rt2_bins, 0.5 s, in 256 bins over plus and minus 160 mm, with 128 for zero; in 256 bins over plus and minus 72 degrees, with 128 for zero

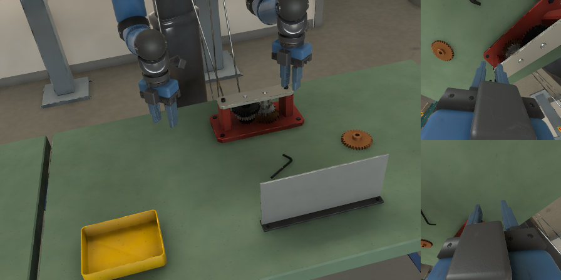R 356 -273 126, 0 0 -100, -86 -52 0, 44. L 459 73 155, 1 0 -100, -94 -33 -1, 24. Base. Camera 1275 -585 807, -70 34 -63, 50 86 -10

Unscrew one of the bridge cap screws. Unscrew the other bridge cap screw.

0 126 196 133 128 128 56 189 111 136 120 128 129 45 189 128 128 128
